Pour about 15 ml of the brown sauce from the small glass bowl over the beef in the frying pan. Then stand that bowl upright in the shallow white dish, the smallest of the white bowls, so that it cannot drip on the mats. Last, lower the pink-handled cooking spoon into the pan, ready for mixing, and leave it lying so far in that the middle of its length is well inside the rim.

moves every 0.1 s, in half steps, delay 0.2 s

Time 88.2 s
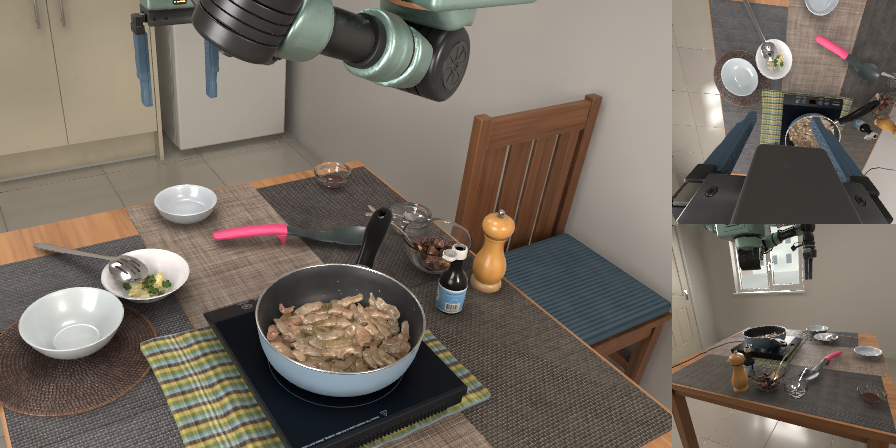C531 R454589475500600500586500551080e485538408

hold
R503504506
R508512515502496500496
R516524533502494498500
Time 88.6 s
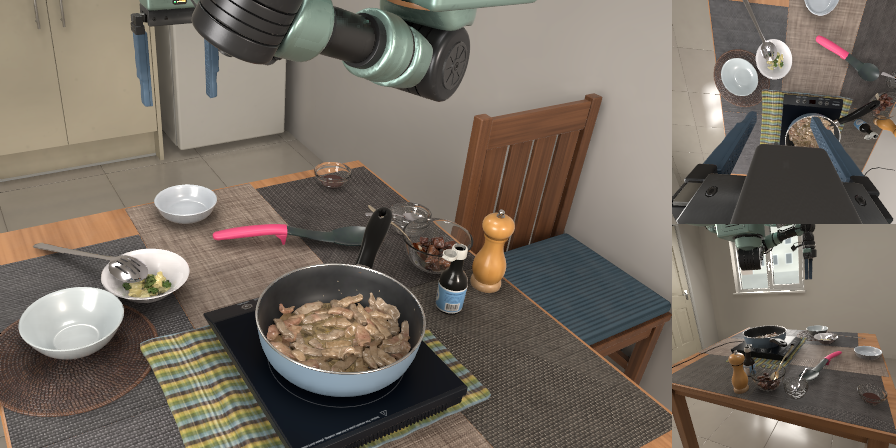C531 R454590475500600500586500551080e485538408

R526536552504490496496
R533546567506488495500
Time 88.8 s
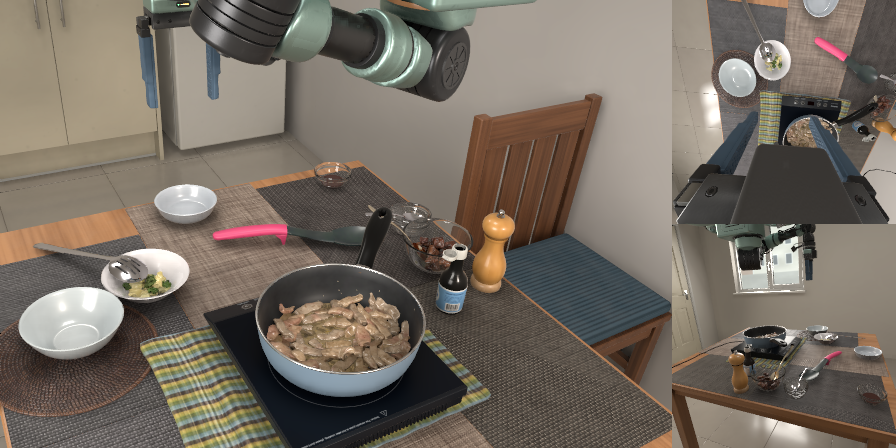C531 R455591477500600501585499552076e485538408

R538554576506486495496e464504538
R541556580506486495500
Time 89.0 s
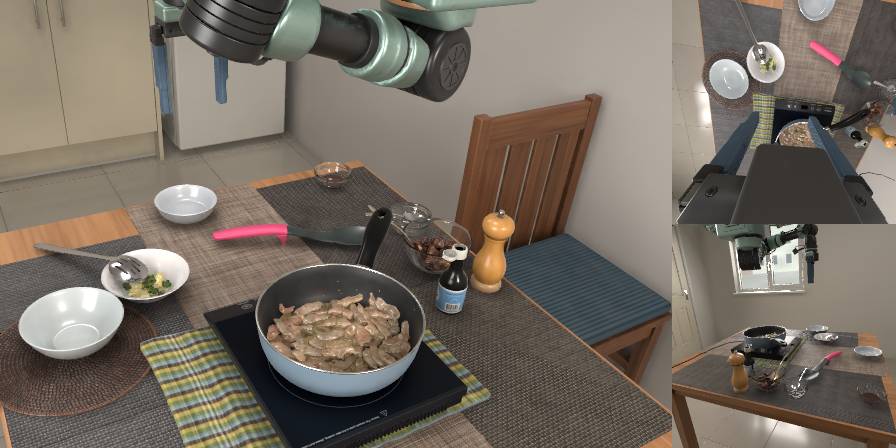C531 R459597486502600503582497557072e480540412

R539556580508486495497
R539556582508486495500
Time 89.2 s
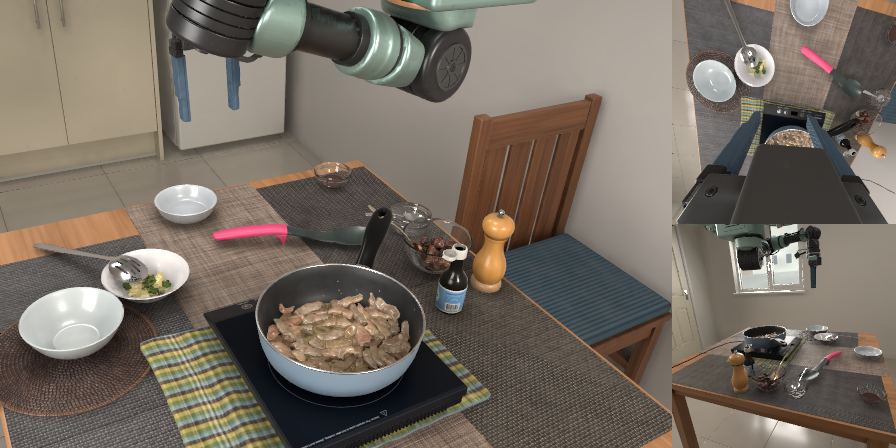C531 R464603495504600504579494561068e475540418

R539556582508484495496
R541558582508484495500e463516566
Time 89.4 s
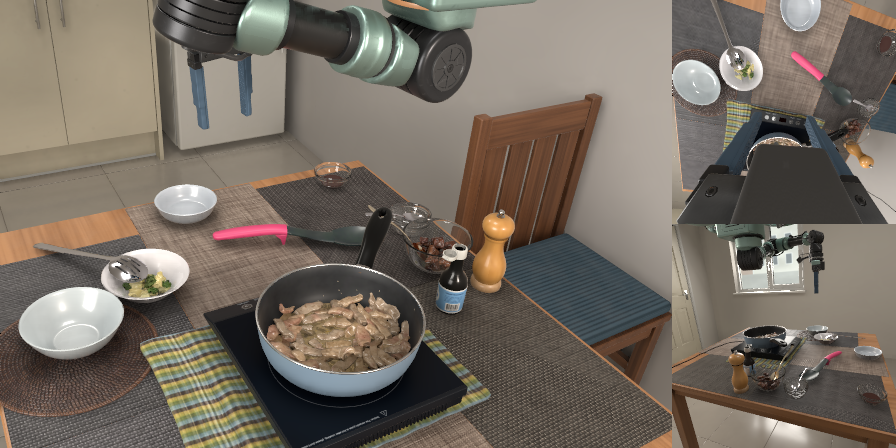C531 R467608501505600507576492564065e473541421

R541556580508486495496
R539556580508486495500
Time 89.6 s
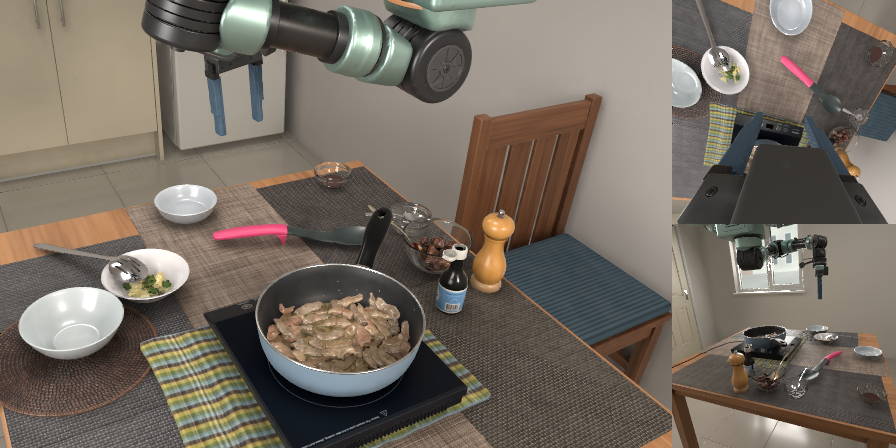C531 R472616513507599510571488569061e466544432

R539556580508484495496
R539556580506484495500
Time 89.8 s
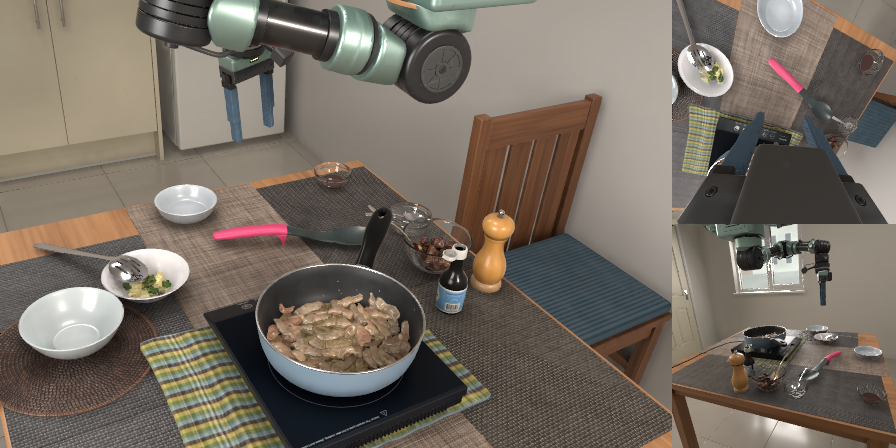C531 R477623522508599513567485573057e462547440

R539556580506486495496e483532582
R539556582508486495500e488536580
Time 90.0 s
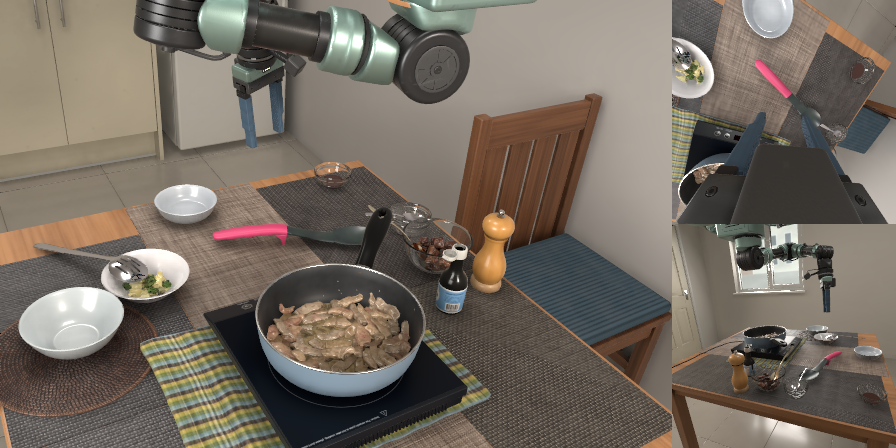C531 R480627528509599515564483575053e461549444

R539556582508484495497e494538579
R539556580508484495500
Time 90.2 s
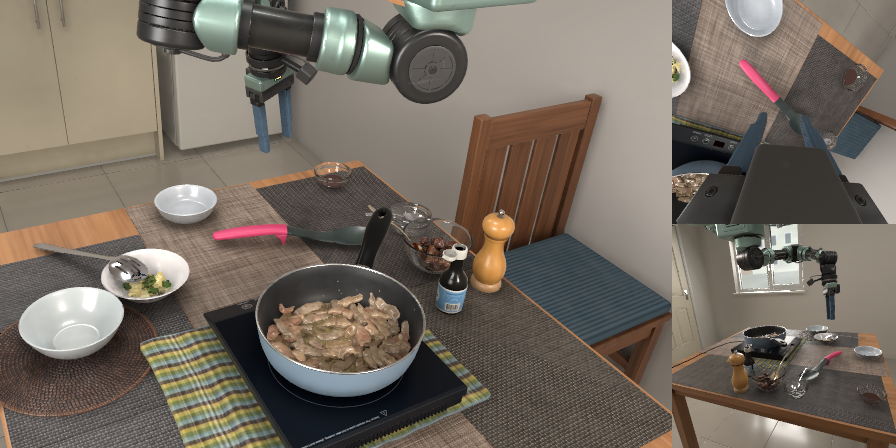C531 R485635540510598518558480579049e458555458

R539556580508486497496
R539556580508486495500
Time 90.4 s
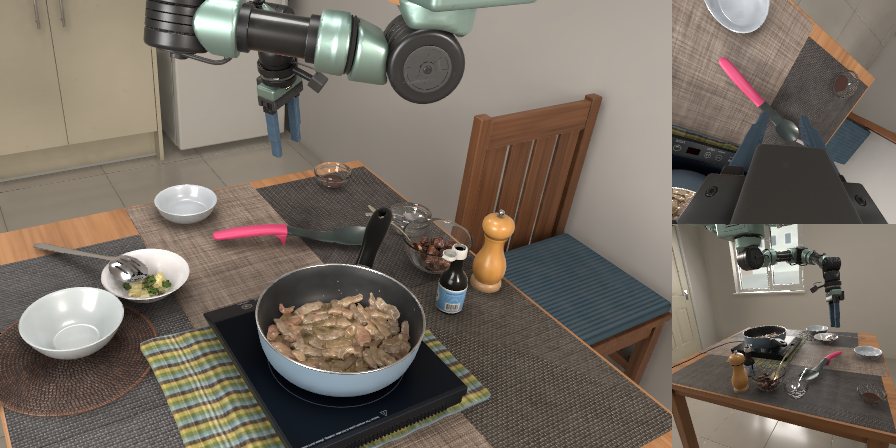C531 R490642549511597521552477582046e458560467

R539556580508484495496
R539556582508484495500e524546574
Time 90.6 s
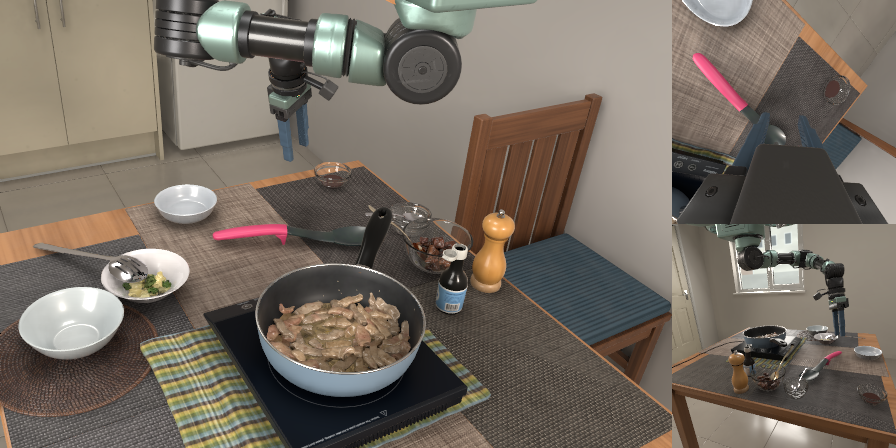C531 R494648558511597524548474584042e459565476

R537554583506486495497e530542573
R534552577506486497500
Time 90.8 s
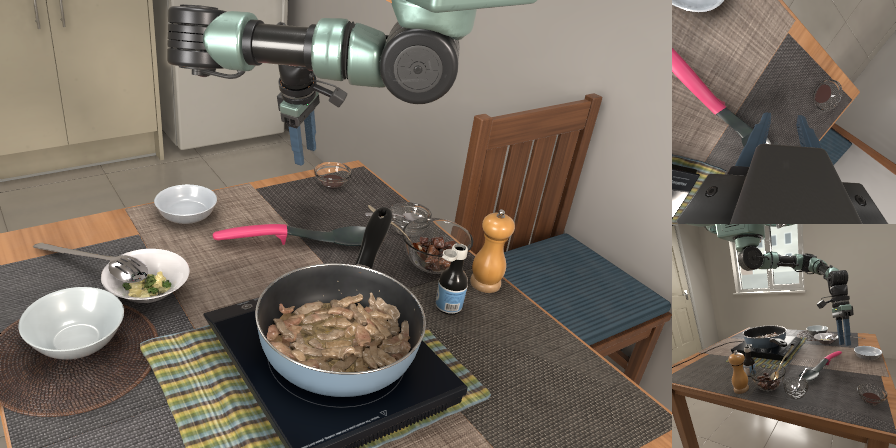C531 R498654567512596527542471586038e462571484

R531548569506486497500
R524536554506490497500
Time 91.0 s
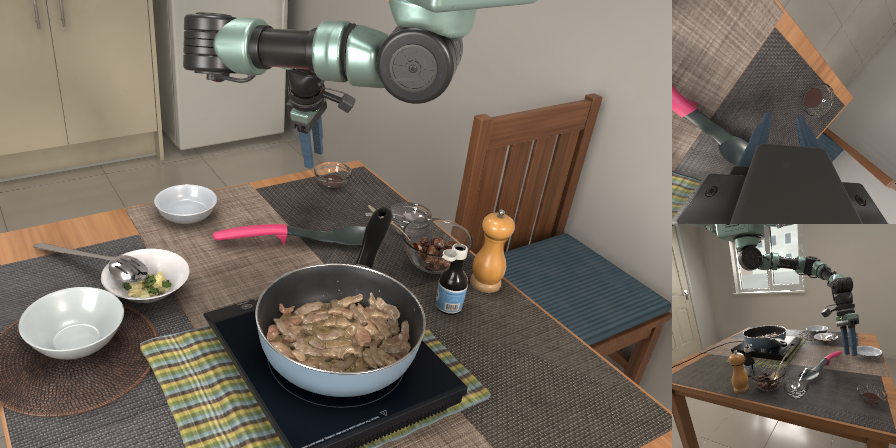C531 R502660575511595529537469588035e466576492

R516522537506494497500
R508512519
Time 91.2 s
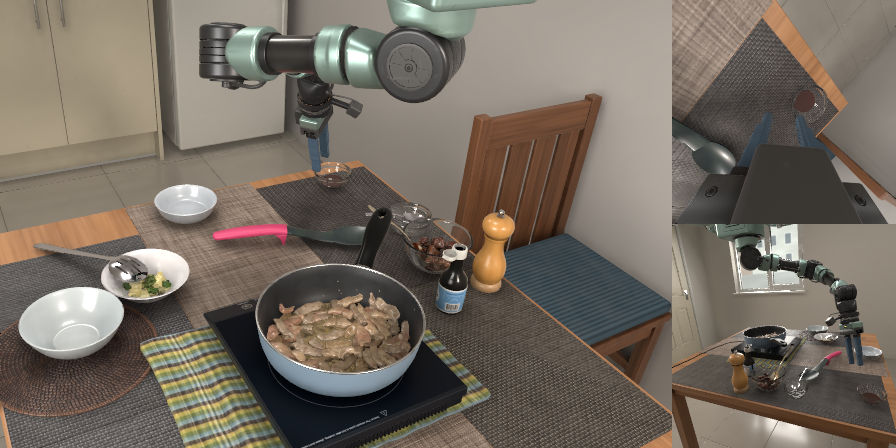C531 R505665582511594531533467589035e469580497

R503504508502498500500
hold
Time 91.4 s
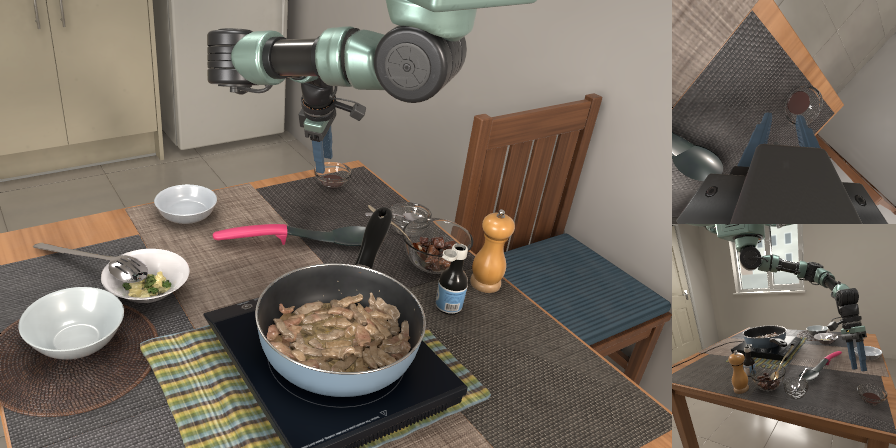C531 R506666584511594532532466588035e470582498

hold
hold
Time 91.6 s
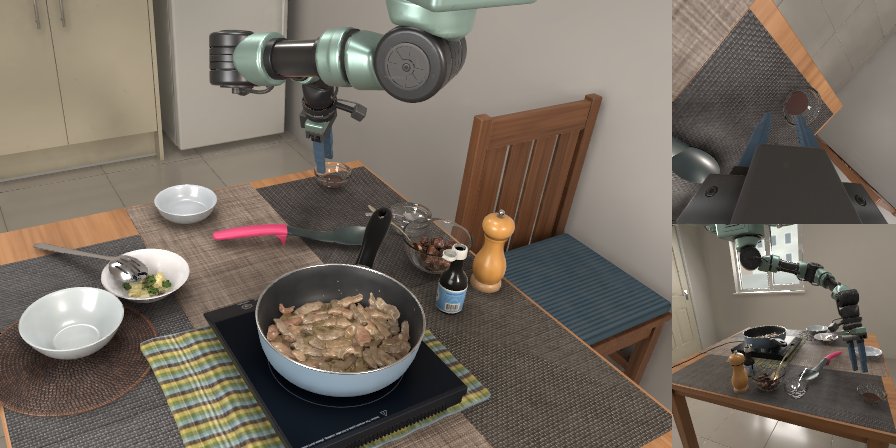C531 R506666584511594532531466589035e470582498

R500510504
R501522508
R503538514e518518520
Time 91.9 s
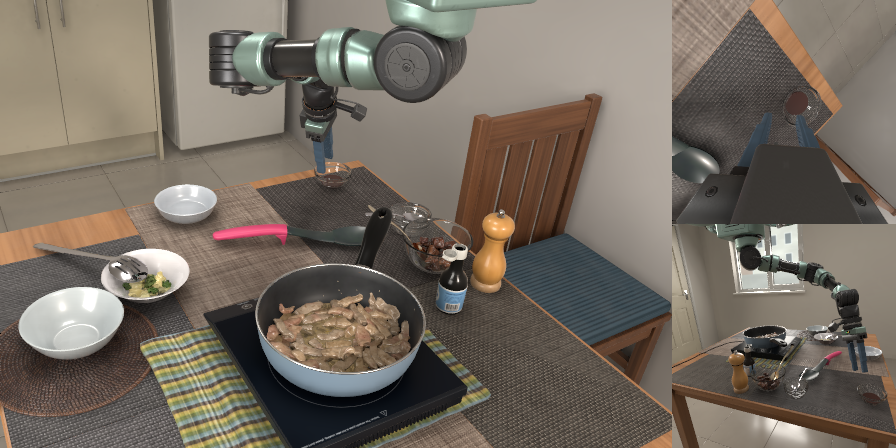C531 R506666584511594533531466589035e471582499

R506548519e525522526
R506550519e527528523
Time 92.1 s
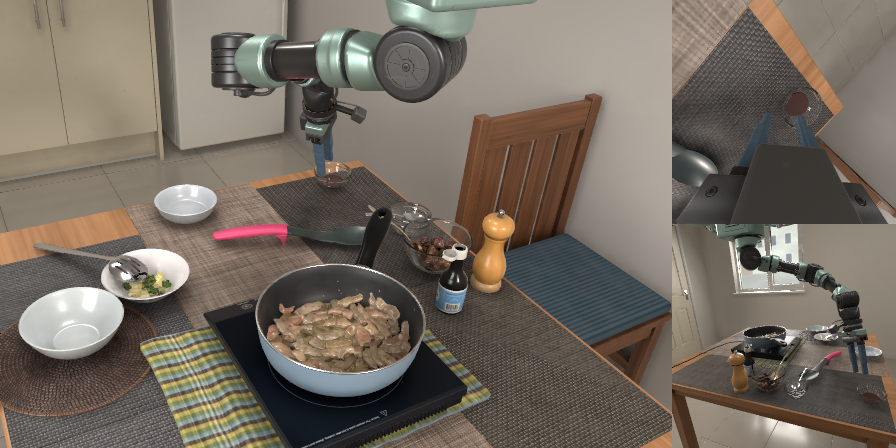C531 R507670585511594532531466589035e472584500

R506544515e524526518
R503530512
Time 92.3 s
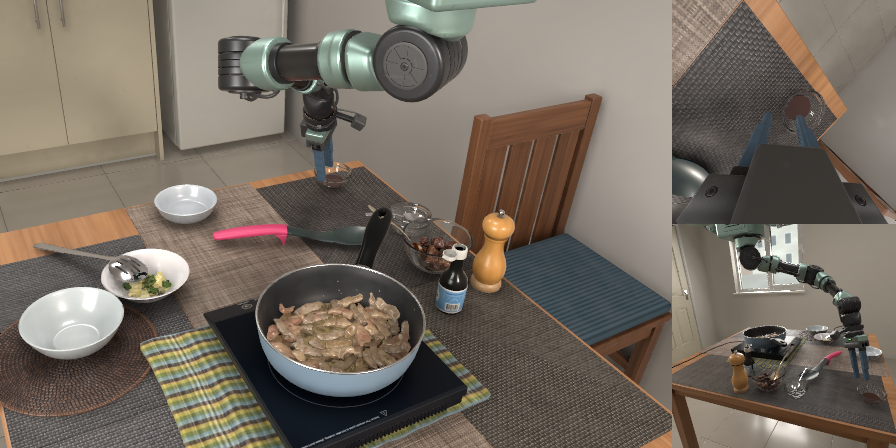C531 R507675588511594532531466589035e475587503

R501518506
R500508502
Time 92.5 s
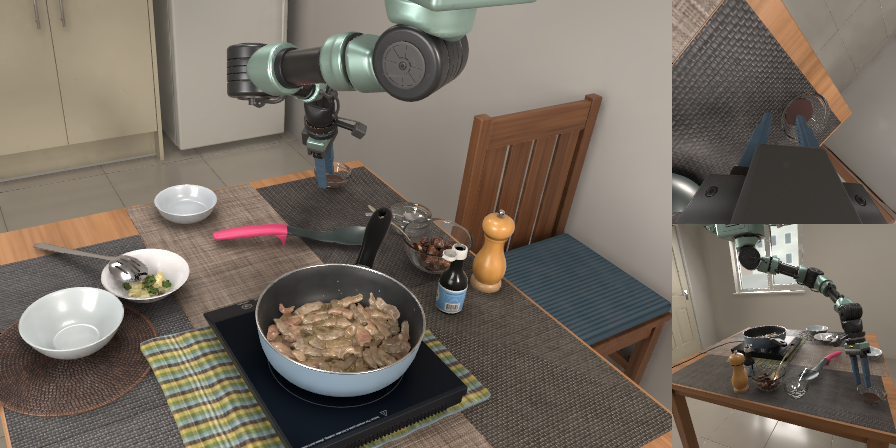C531 R508680589511594532531466589035e477589504

hold
R500500500
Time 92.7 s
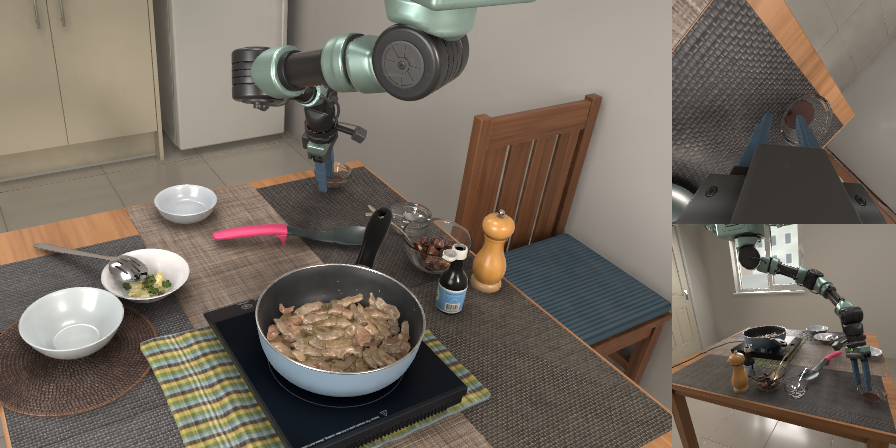C531 R508681590511594532531466589035e478590505

R500500500500500500465
hold
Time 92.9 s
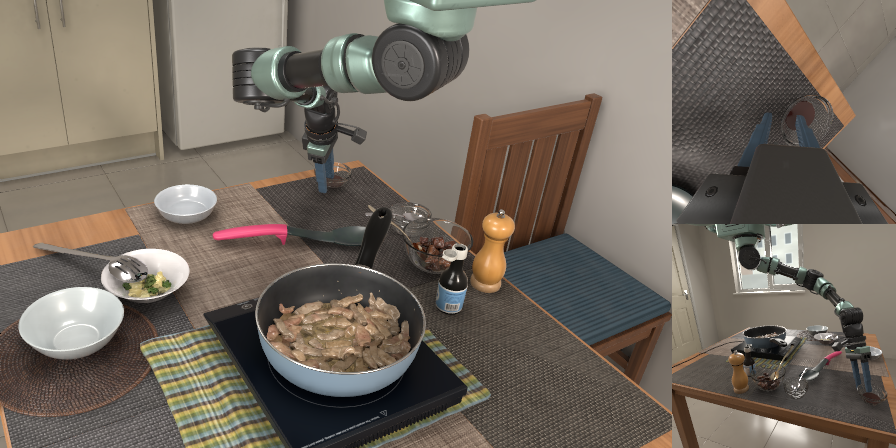C531 R508681590511594532531466589035e478590505

hold
hold
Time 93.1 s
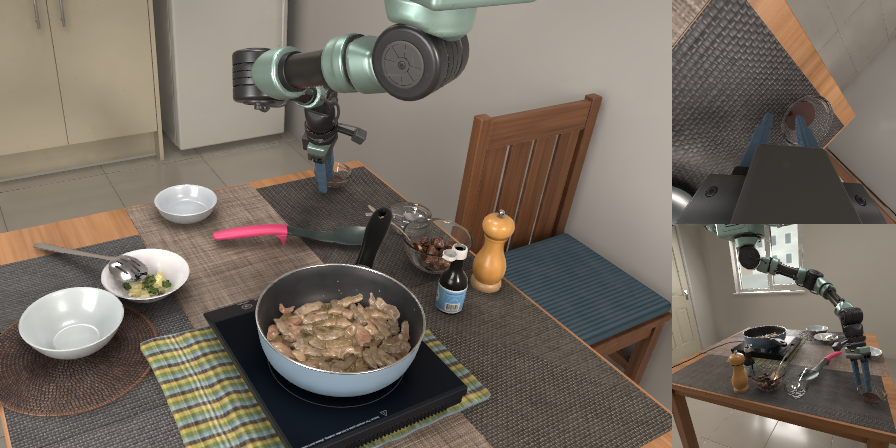C531 R508681590511594532531466589018e478590505

hold
hold
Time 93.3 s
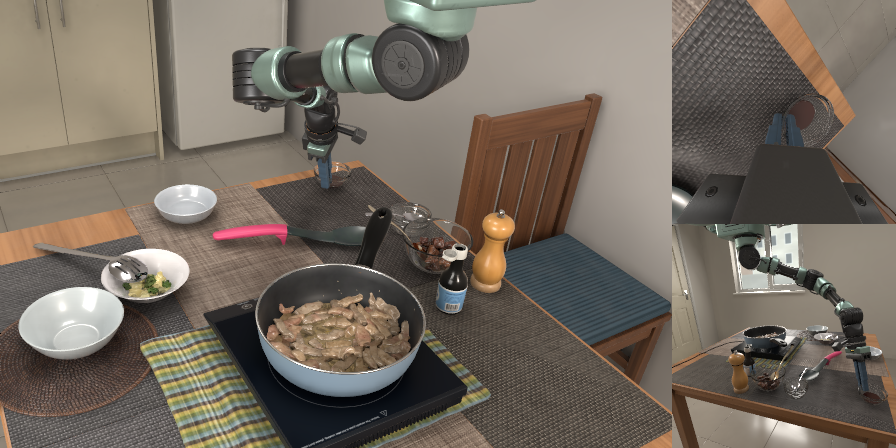C531 R508681590512594533531465588005e478590504

hold
hold
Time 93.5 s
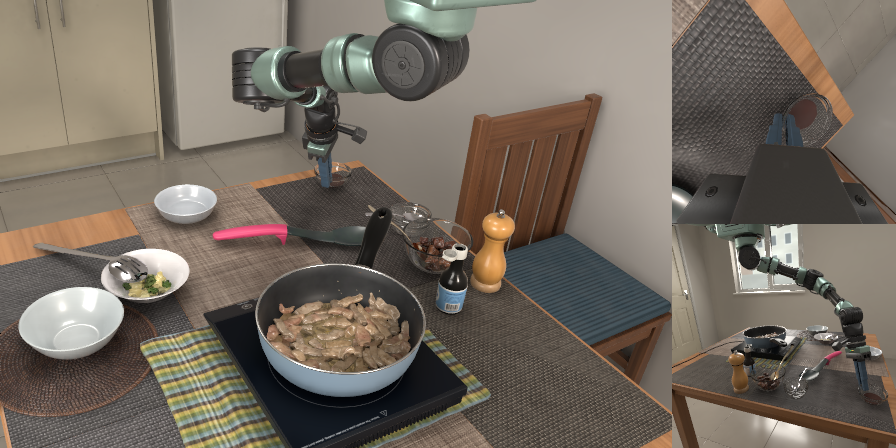C531 R508681590512594533531465588005e478590504

hold
R500494500
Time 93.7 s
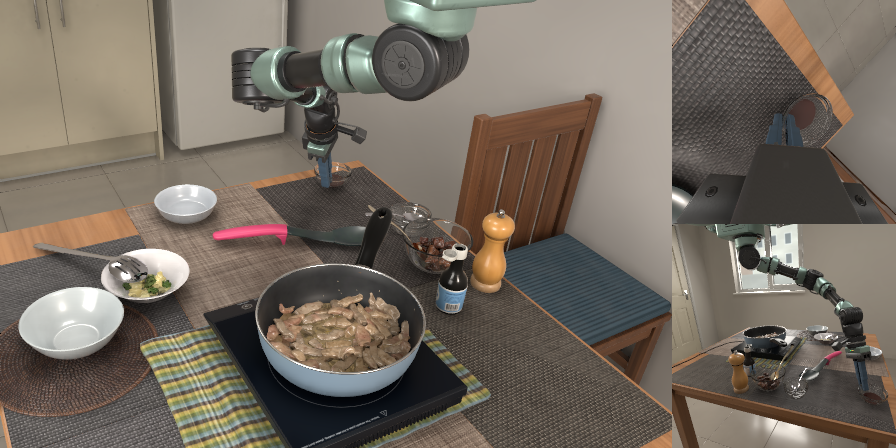C531 R508681590512594533531465588005e478590504

R500482498
R499462490500504500500
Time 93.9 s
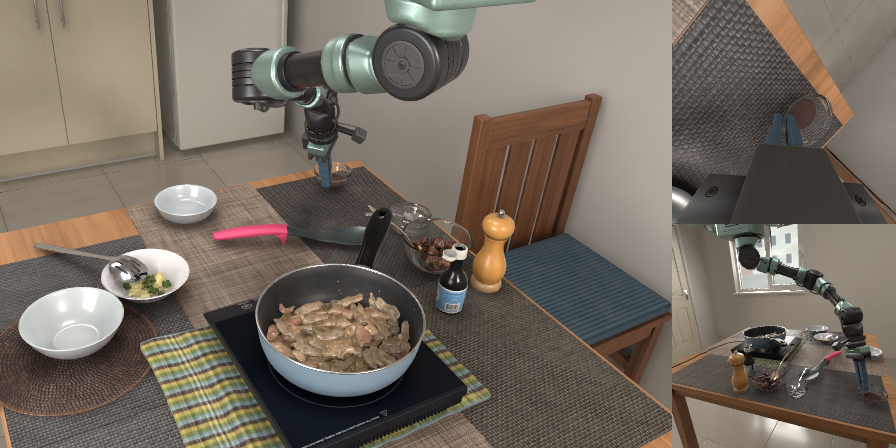C531 R508681590511594533531465588005e478590504

R495448476500506500500
R496438458500512500500e460460464
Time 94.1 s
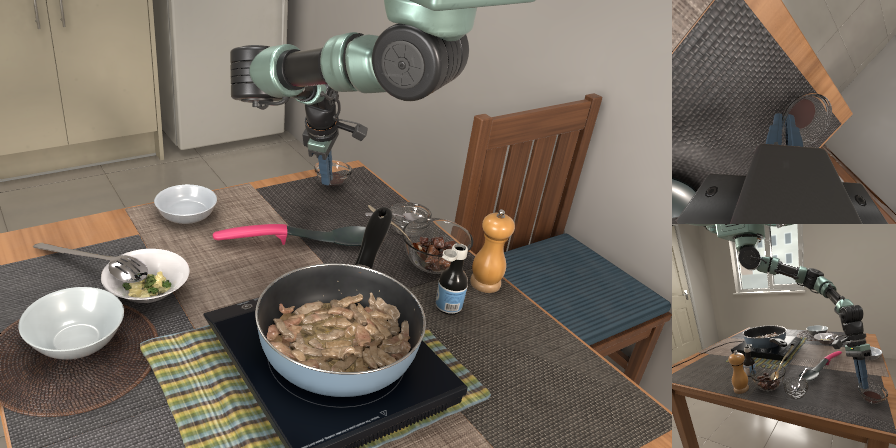C531 R508677589512594532532466588005e476588503

R493436438500518500500e452454449
R492438422500524498500e451454435
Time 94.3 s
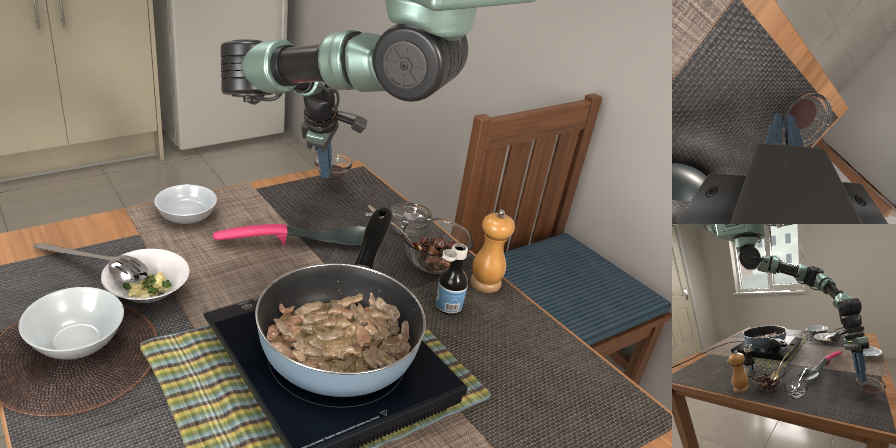C531 R507670585513594532536466587005e472584499

R491440412498526498500
R490442409498526500500
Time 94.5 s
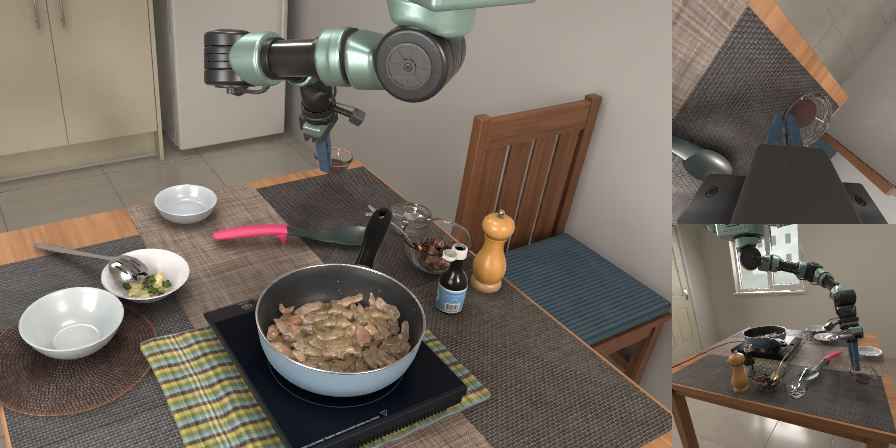C531 R506663577516594531543465583005e466578492

R492446408500526500500
R492456404500526500500e475460418
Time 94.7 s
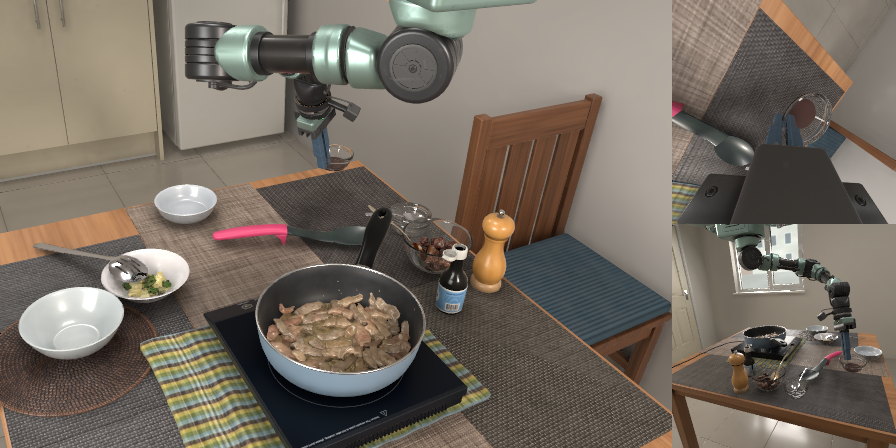C531 R505657567518594529551466579005e462574484

R491466400498526498500e481462414
R493478396498526498500e489474411
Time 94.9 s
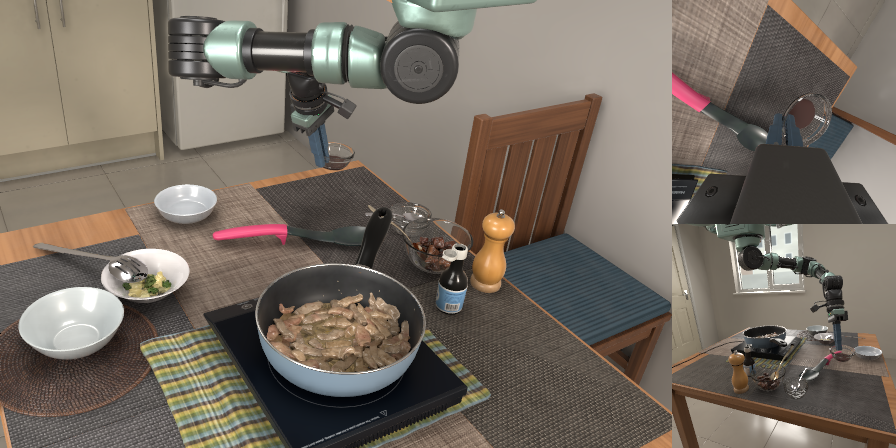C531 R504652556521594528559466573005e459569474

R495486392500524500500e496476406
R494490390500524500500e501476399
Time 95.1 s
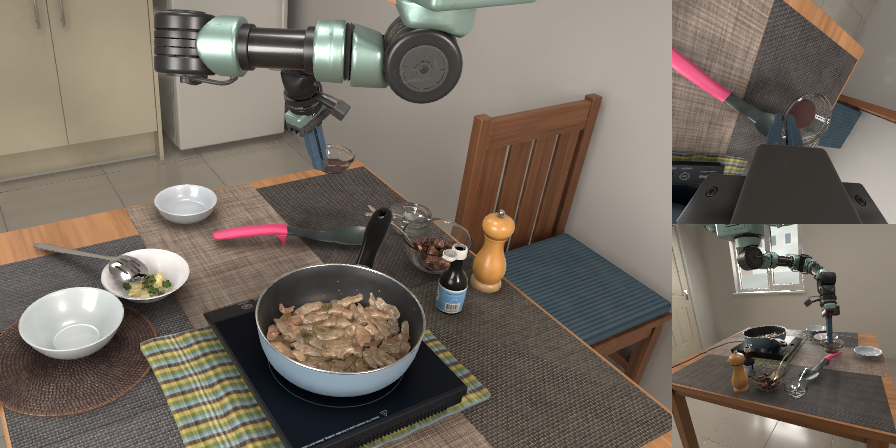C531 R504649545524594525565466568005e458566464

R492492390498524498500
R492492390498524498500
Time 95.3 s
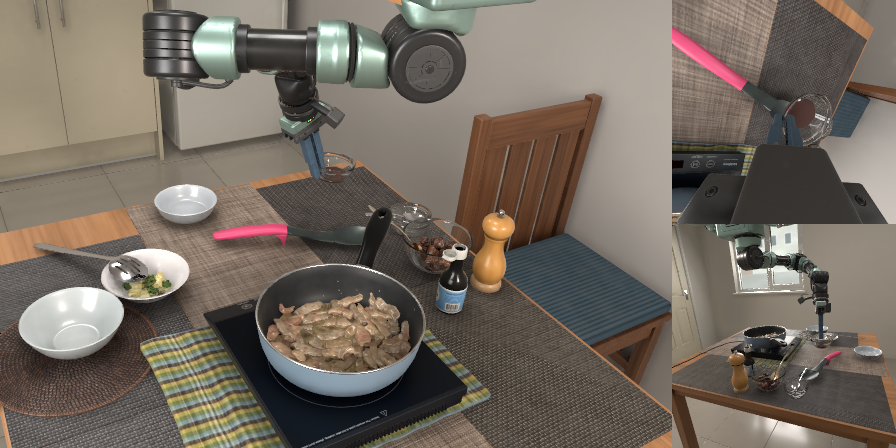C531 R503648533525594523571466561005e458563453

R492490390500524500500e530470400
R495490392498524500500e534462404
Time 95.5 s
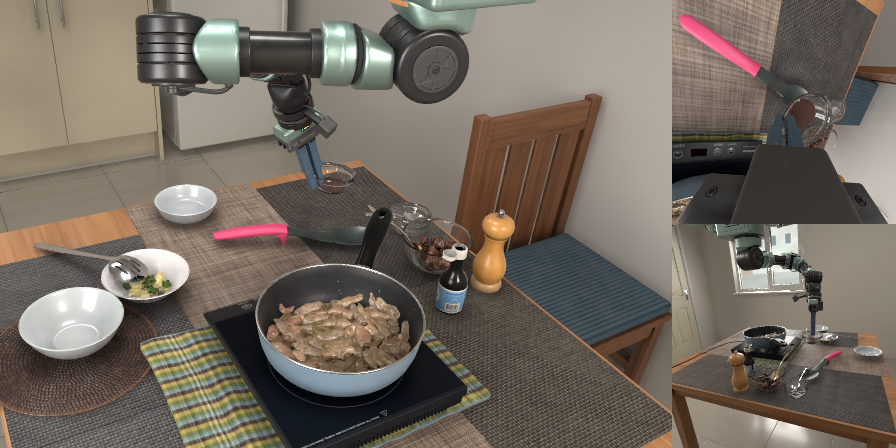C531 R502647524527594521575466557005e459563447

R493492392498524498500e544466405
R492496390496522498500e551466412
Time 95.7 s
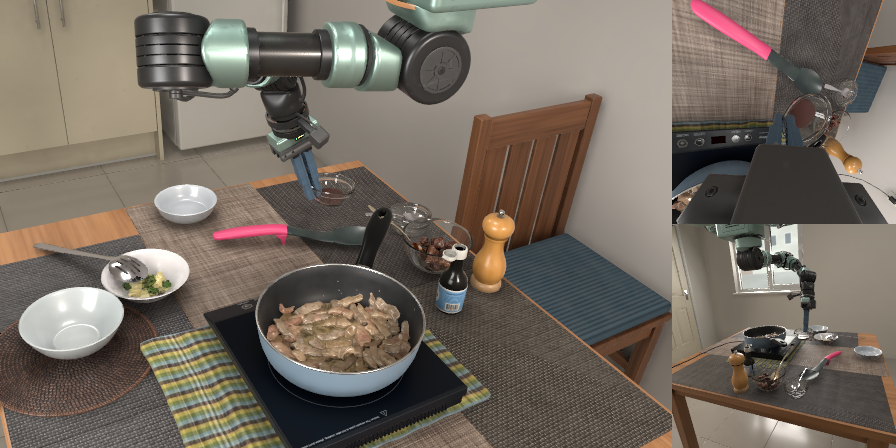C531 R502646509529594518581466548005e464557430

R494498390494522499500
R494498390492520497500
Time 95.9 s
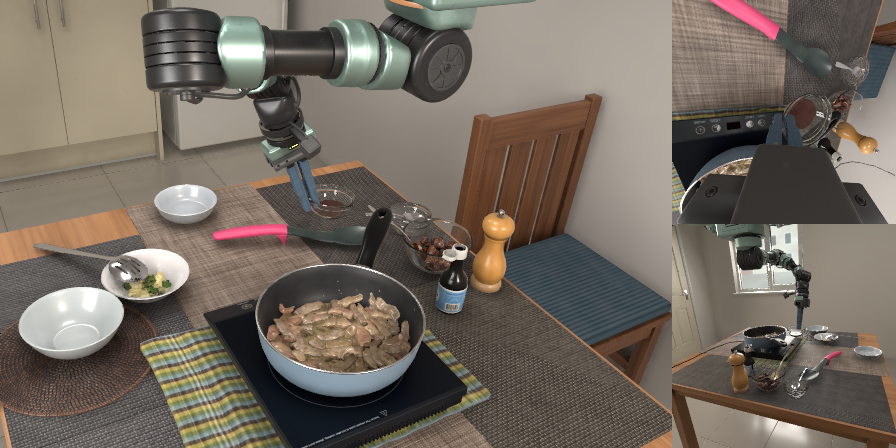C531 R501645497531594514584466541005e470554420

R496500390492520497500
R496500388490520497500
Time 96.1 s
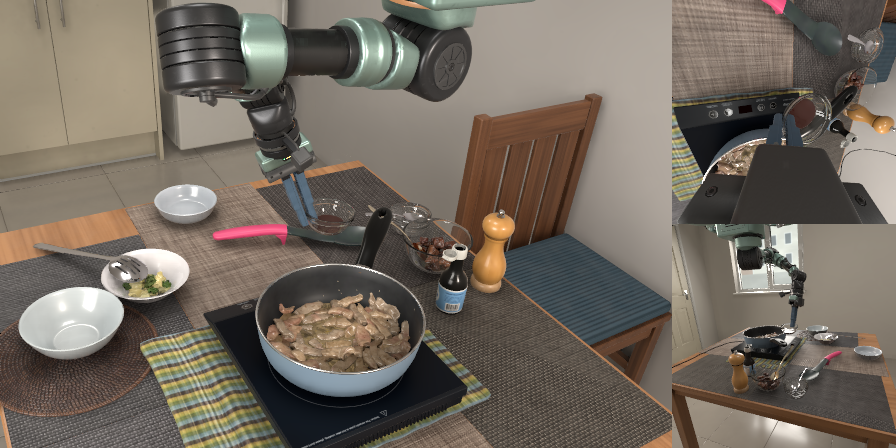C531 R500645485533594509587466536005e477550412

R494500388490520497500e567476449
R494500388490520497500e573488448
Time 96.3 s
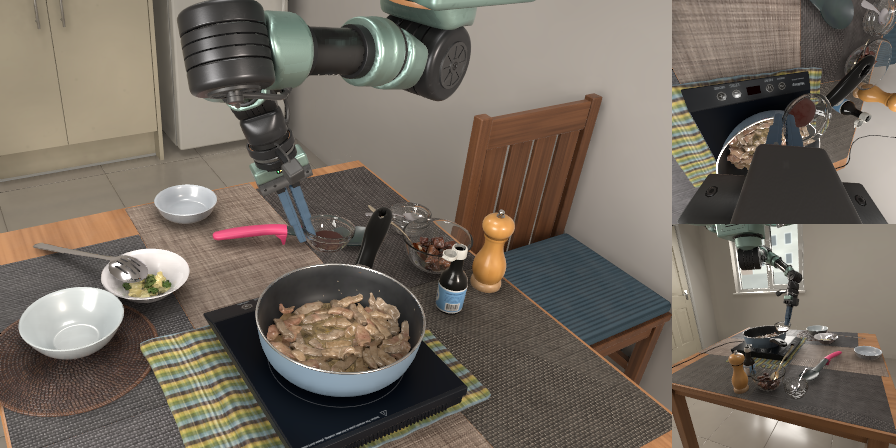C531 R500645472534594504589466530005e484547405

R496500390490520499500e576498454
R497500398488518499500e565500465
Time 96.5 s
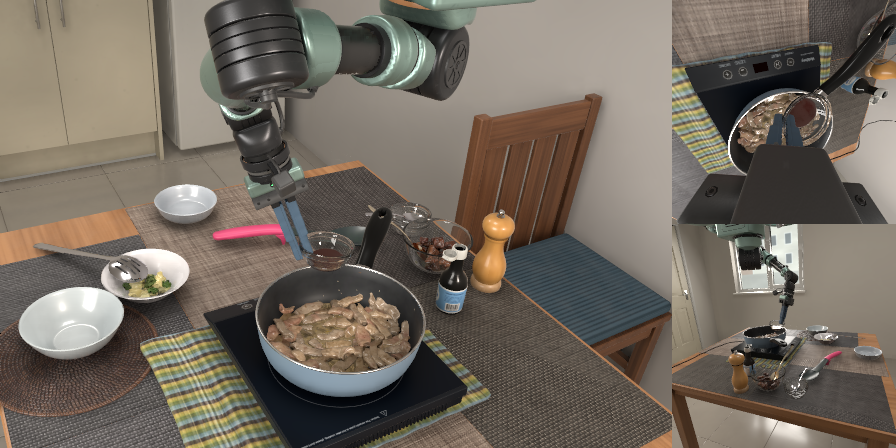C531 R500645460535593498591466525005e492545399

R498502408484516498500
R502504427477512496500e497476508
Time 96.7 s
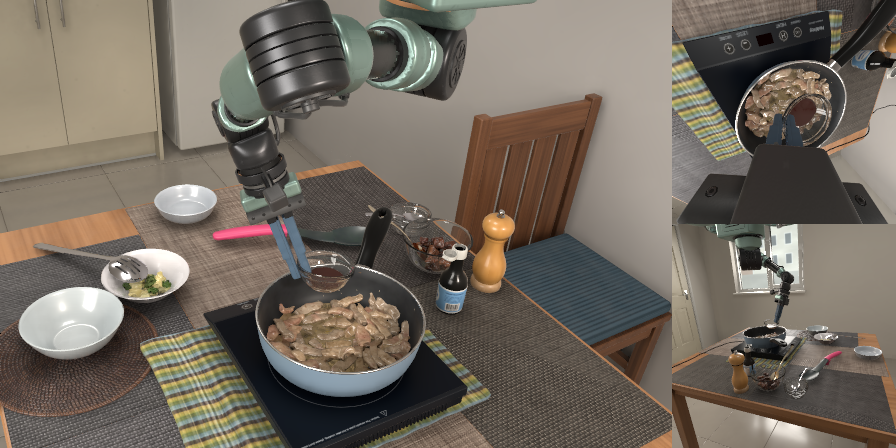C531 R500645448535593492592467520005e500545395

R506504447472506497500e466480524
R510504465468502497500
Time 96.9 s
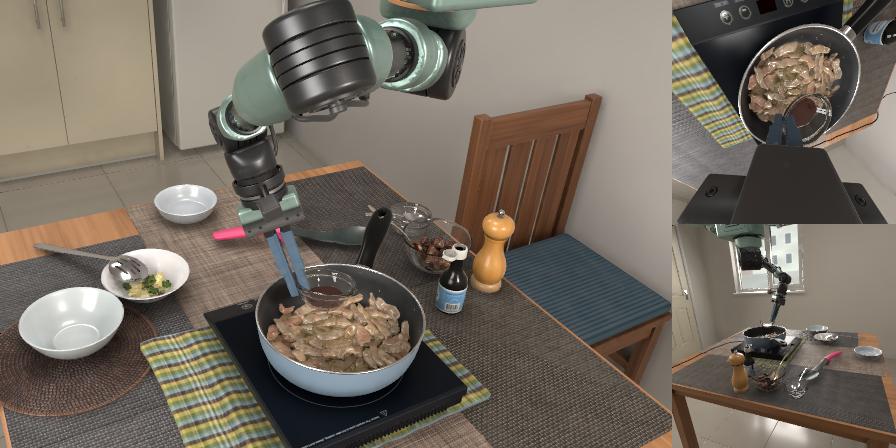C531 R500645441536592485593467518005e502544394

R516504476465502496500
R515506486463500496500
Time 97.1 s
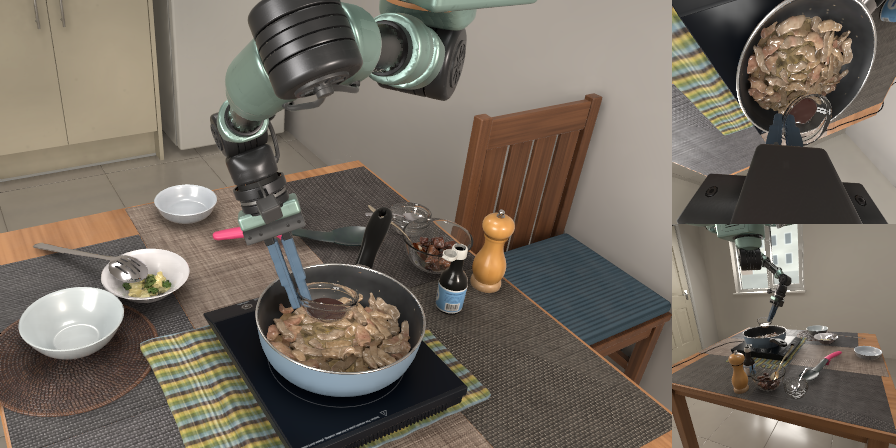C531 R501646436537588471592468521005e496542398

R511506491463500496500
R509504493466500498500
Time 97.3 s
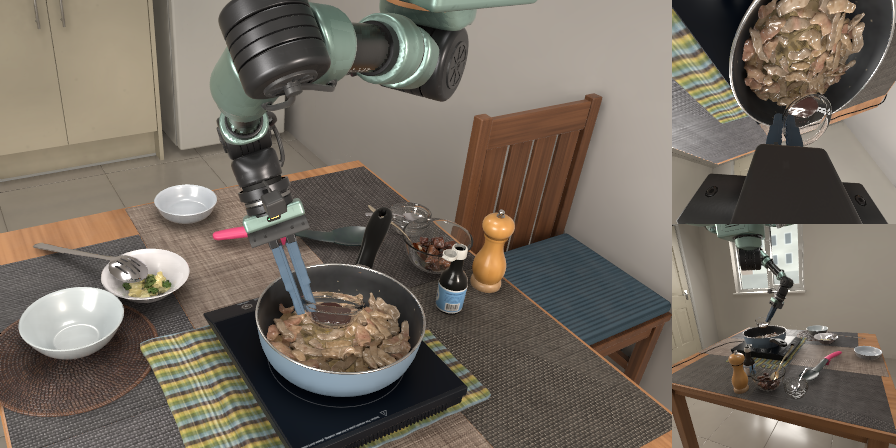C531 R503647434538583459592470525005e488545403

R506504497468500497500
R502502502472500497500
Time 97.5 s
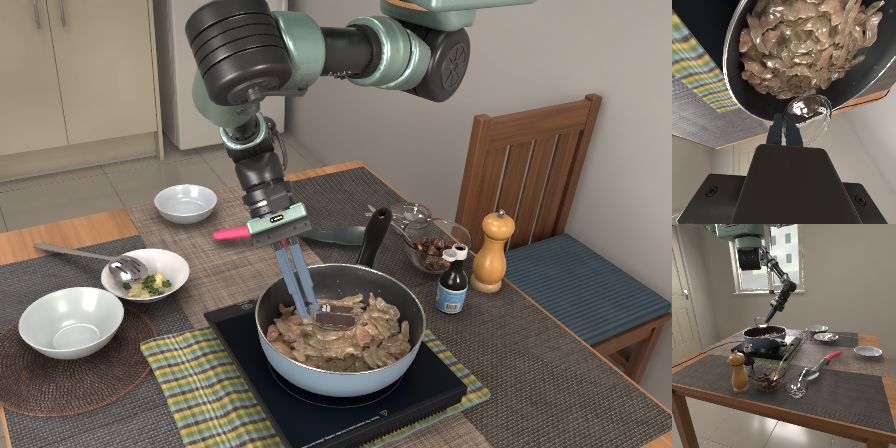C531 R504647433539578451592472528005e484548406

R500500504476500497500
R500498504476500497500
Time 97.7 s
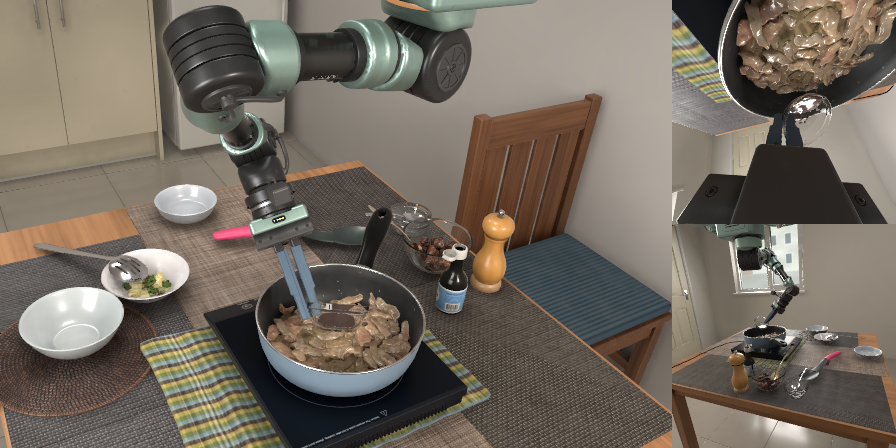C531 R504648433540570440591475532005e474554414

R500496504476500499500
R501494506478500498500
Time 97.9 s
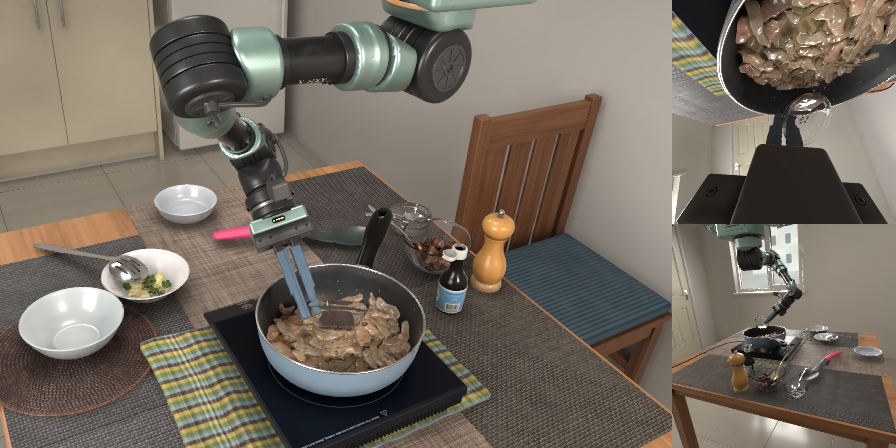C531 R504647433541563434591477534005e470558419

R501492506477500496500
R498492504476500497500
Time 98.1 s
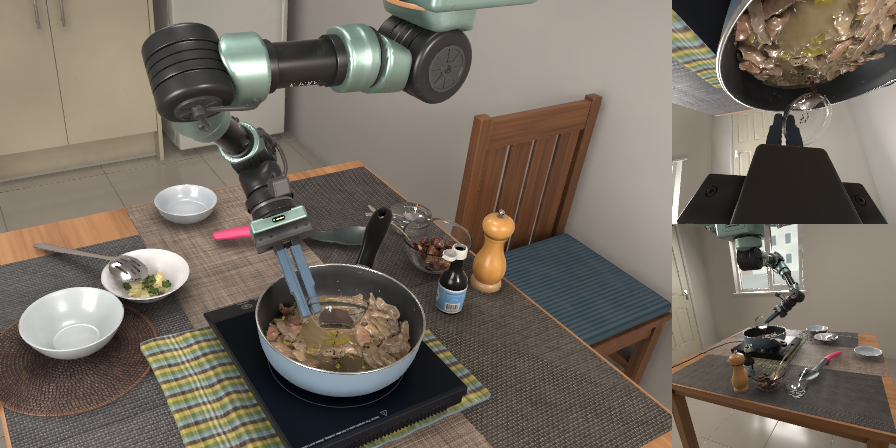C531 R504647434541558430591479536005e468560421

R499492506476500499500
R501492506476500499500
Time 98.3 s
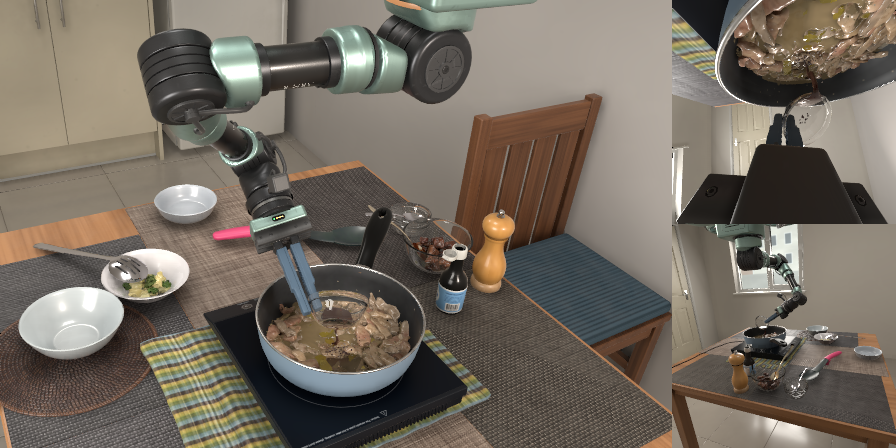C531 R504646434542549424591482538005e465564428

R501494506476500497500
R499494506478500498500
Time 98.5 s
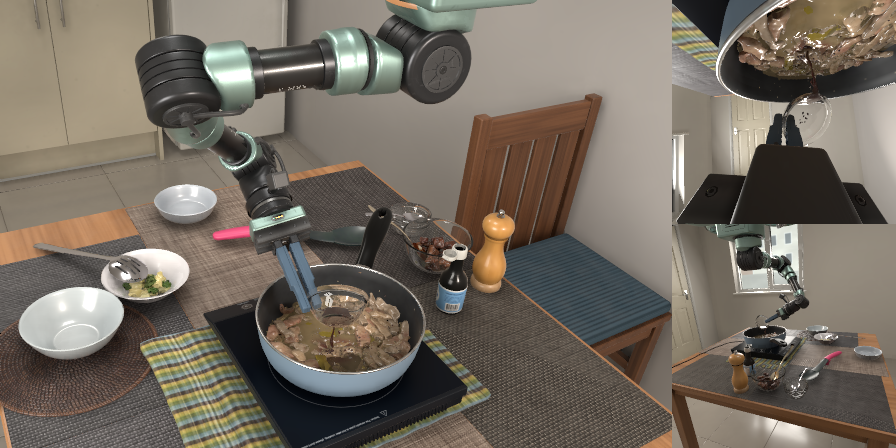C531 R504645435542542419591485539005e463567433

R499494506482500498500
R500496504486500497500
